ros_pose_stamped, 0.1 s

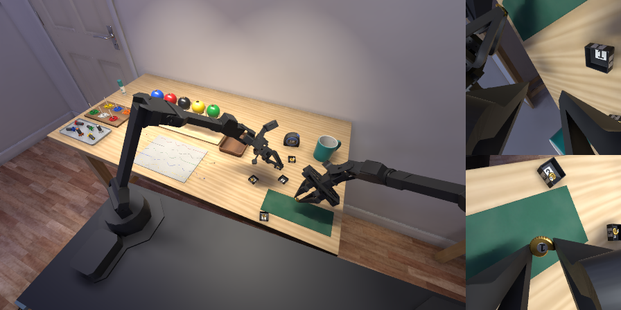R 321 -45 69, -18 57 -80, 20 82 53, 20. L 415 49 105, -5 -86 -52, 70 34 -63, 28. Camera -132 29 707, 64 25 -73, 36 -93 0
right_pose: {position: {x: 0.3209, y: -0.0453, z: 0.0693}, orientation: {x: -0.070, y: -0.947, z: -0.290, w: 0.117}}
right_gripper: {position: 0.0202}
left_pose: {position: {x: 0.4152, y: 0.0485, z: 0.1053}, orientation: {x: 0.340, y: 0.801, z: -0.463, w: 0.167}}
left_gripper: {position: 0.0282}

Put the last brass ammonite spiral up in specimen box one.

right_pose: {position: {x: 0.3206, y: -0.0446, z: 0.0750}, orientation: {x: -0.105, y: -0.926, z: -0.336, w: 0.135}}
right_gripper: {position: 0.0171}
left_pose: {position: {x: 0.3996, y: 0.0430, z: 0.1081}, orientation: {x: 0.333, y: 0.767, z: -0.520, w: 0.174}}
